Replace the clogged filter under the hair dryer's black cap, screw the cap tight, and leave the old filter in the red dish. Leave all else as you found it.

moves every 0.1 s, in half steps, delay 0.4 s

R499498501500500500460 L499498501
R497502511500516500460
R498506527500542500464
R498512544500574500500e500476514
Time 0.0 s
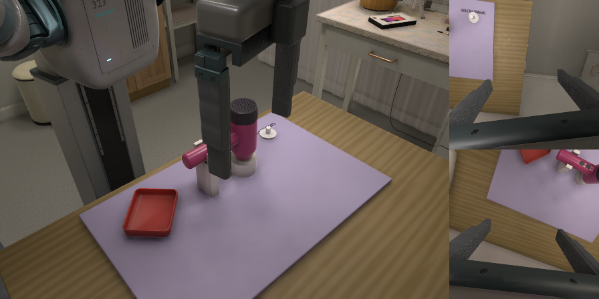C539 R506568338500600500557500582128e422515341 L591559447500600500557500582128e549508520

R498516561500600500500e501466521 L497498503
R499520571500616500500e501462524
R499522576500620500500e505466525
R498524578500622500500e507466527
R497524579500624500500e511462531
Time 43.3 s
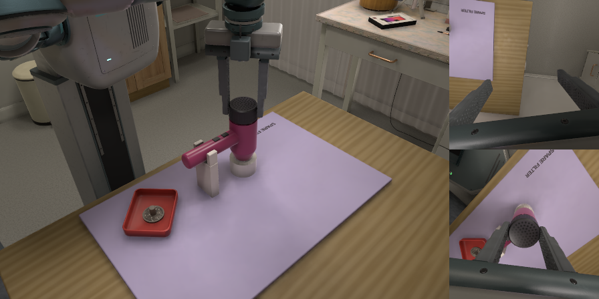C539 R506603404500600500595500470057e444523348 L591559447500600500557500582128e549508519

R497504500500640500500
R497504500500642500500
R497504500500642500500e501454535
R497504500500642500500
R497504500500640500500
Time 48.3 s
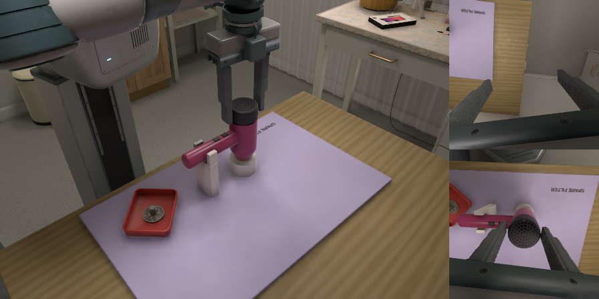C539 R506604404500600500577500564067e445531345 L591559447500600500557500582128e549508520

hold
hold
R497498500500498500460
R497498500500500500460
R497498500500500500460
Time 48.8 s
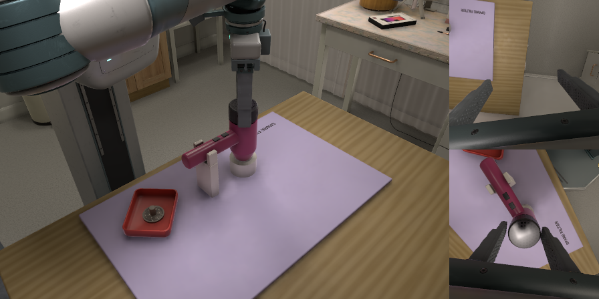C539 R506604404500600500495500600067e446537344 L591559447500600500557500582128e549508520

R497498500500500500490
R497498500500516500490
R497498500500560500490
R497498500500602500500
R497498500500628500500e496472507
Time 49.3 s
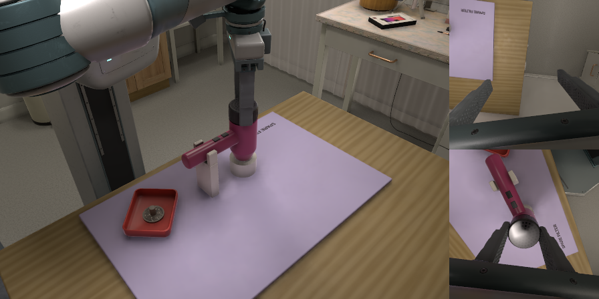C539 R506604404500600500489500599057e446537344 L591559447500600500557500582128e549508520

R497498500500636500500
R497498500499638501500
R497498500499638501500e497466511
R497498500500640500500
R497498500500640500500
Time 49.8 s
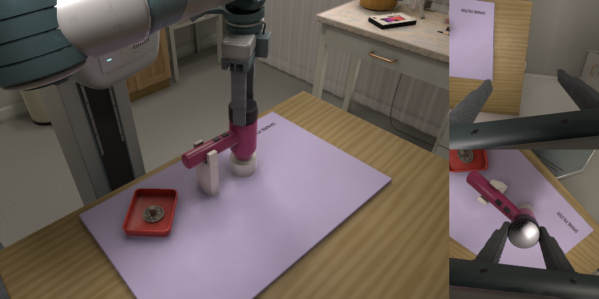C539 R506604404500600501527500596057e446535344 L591559447500600500557500582128e549508520

R497498500500640500500e498466516
R499498501499638501500
R499498501499640501500
R497498500500640500500e498464518
R497498500500640500500
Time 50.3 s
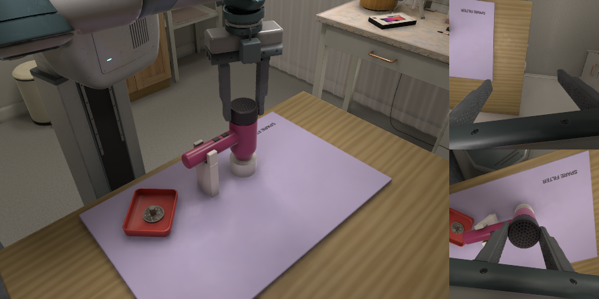C539 R506604404500600500599500517057e444527346 L591559447500600500557500582128e549508520

R497498500500640500500
R497498500500638500500e498458524
R497498500500638500500
R497498500500640500500
R499498501500640500500e498456533
